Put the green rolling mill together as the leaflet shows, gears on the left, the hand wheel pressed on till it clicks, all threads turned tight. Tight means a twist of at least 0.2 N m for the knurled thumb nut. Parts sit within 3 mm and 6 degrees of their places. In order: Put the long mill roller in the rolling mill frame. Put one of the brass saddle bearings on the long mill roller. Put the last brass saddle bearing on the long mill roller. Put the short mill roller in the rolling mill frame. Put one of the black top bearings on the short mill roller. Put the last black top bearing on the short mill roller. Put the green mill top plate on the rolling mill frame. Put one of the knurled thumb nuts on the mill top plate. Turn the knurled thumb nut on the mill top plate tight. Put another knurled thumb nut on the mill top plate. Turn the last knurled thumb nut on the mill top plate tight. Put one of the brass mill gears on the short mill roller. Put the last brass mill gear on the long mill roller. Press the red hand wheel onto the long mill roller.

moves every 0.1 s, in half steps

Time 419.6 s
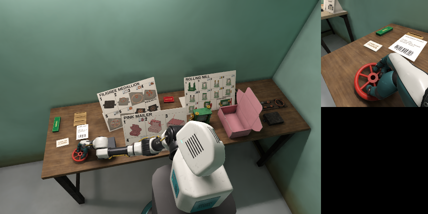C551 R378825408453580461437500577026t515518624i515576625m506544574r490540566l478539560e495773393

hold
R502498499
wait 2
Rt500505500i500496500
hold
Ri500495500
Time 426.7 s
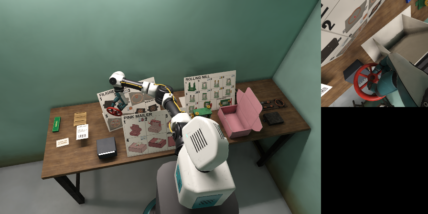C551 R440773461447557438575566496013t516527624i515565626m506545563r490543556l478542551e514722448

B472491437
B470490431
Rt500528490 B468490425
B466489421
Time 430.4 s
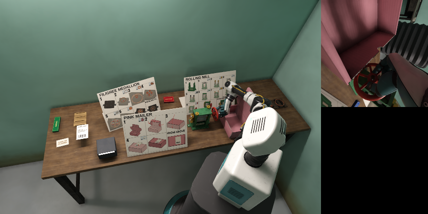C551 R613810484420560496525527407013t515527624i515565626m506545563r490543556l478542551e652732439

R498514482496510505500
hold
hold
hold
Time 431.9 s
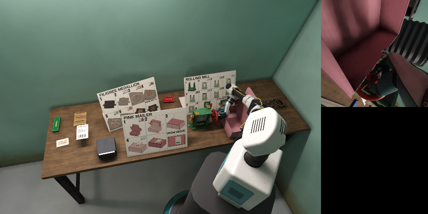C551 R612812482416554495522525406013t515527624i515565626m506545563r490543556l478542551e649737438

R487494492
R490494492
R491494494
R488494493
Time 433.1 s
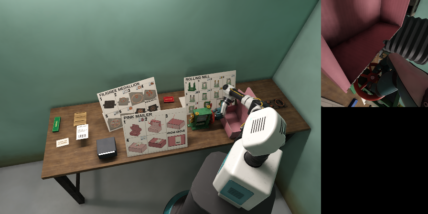C551 R606812481416554495522525406013t516527624i516565626m506545563r490543556l478542551e650737438

hold
hold
R494492494t502533486i506467485
R491492494t502537483i506463482
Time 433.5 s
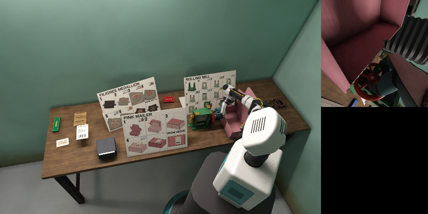C551 R605812481416554495522525406013t516527624i515565626m506545563r490543556l478542551e650736438

R489494495t503538482i507462481
R488492496501500502500
R487494495t502537483i506462482
R486494493
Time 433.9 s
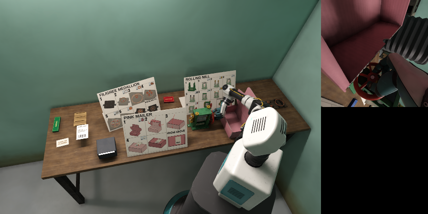C551 R605812481416554495522526406012t516528624i516565626m506545563r490543556l478542551e650736438

hold
hold
R492494496
R499494496
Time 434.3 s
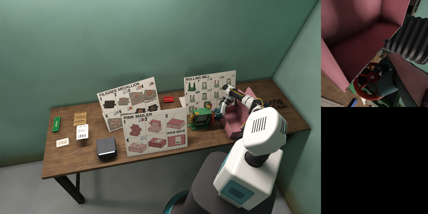C551 R605812481416554495522526406012t517528624i516566626m506545563r490543556l478542551e650736438

R503494498
R508494497
R509494499
R512492499
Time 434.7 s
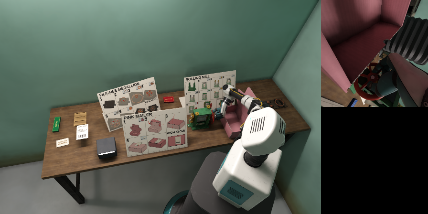C551 R605812481416554495522526406012t515528624i516566626m506545563r490543556l478542551e650737438

hold
R508492497
hold
Ri506461480
hold
R505494497t501520494i502479493
R498494494t500501500i500500501
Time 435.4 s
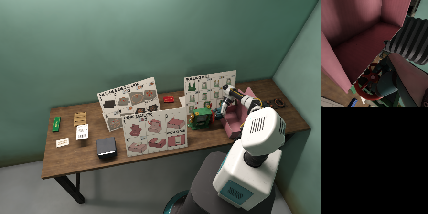C551 R606813481416554495522526406013t514528624i515566626m506545563r490543556l478542551e649737438

R496494493t500498500i500502500
Rt500497500i501504500
Rt500491500i500510499m500499503r500499502l500499501
Rt500490500i500510499m500499507r500497503l501497503
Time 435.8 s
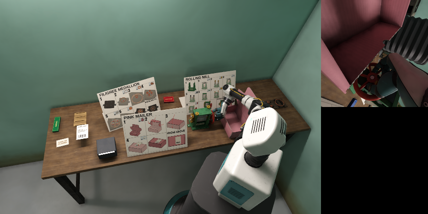C551 R605812481416554495522526406022t515521624i516574626m506544564r490542557l478541551e650737438

R509490503i499506499m500498507r500498506l500499504
R532478515t500498500i499500499m500499507r500499504l500499503
R535456530t500501500m500500505r500500503l501499506
R517426544t500502500r500500502
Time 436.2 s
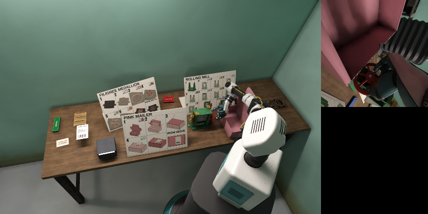C551 R610807485416554495522526406027t515517624i515576625m506543573r490540562l479539557e649735439

R498408550m500501502r500500502
R488406547r500500502
R486416541r500500502
R489432529r500500502
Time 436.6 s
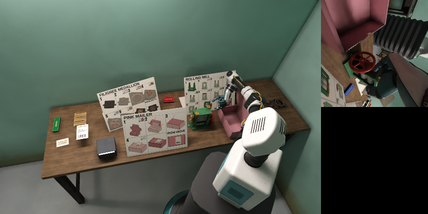C551 R609791495416554495522526406027t515518624i515576625m506544574r490540565l479539559e644730444

R492454517r500500502
R496476505
hold
hold
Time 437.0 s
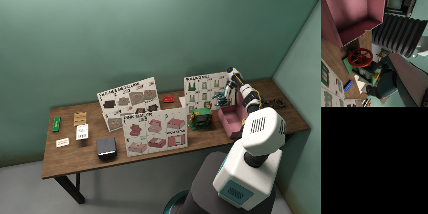C551 R608787497416554495522526406027t515518624i515576625m506544574r490540566l479539559e641728446

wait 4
R497496492
hold
hold
hold
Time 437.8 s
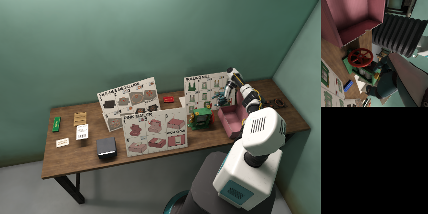C551 R608788497416554495522526406027t515518624i515576625m506544574r490540566l479539559e641728446

R500472493
R500450493
R500434493
R497436492
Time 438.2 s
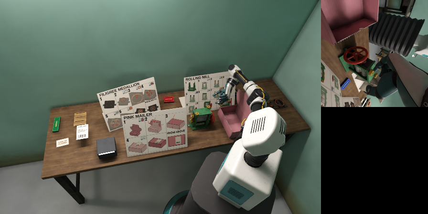C551 R608779497416554495522526406027t515518624i515576625m506544574r490540566l479539559e646723445

R497444492
R498454494
R498472494
hold
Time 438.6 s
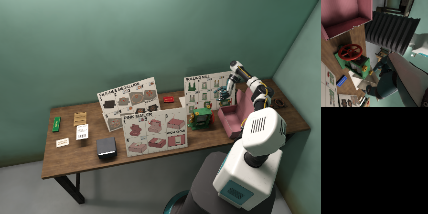C551 R608772497416554495522526406027t515518624i515576625m506544574r490540566l479539559e650715446

hold
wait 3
R502496492
hold
hold
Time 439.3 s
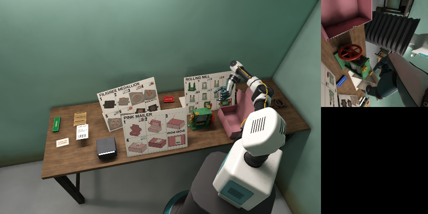C551 R608773496416554495522526406027t515518624i515576625m506544574r490540566l479539559e650715446

R498494494
hold
hold
hold
R498496494
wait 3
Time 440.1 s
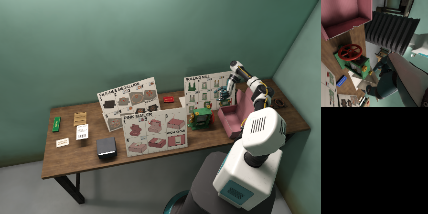C551 R608772497416554495522526406027t515518624i515576625m506544574r490540566l479539559e650715446

hold
hold
hold
hold
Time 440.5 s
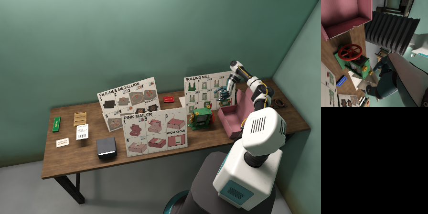C551 R608772497416554495522526406027t515518624i515576625m506544574r490540566l479539559e650715446

hold
hold
hold
hold
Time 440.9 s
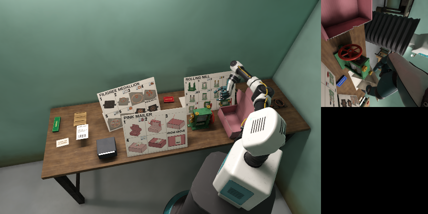C551 R608772497416554495522526406027t515518624i515576625m506544574r490540566l479539559e650715446

done
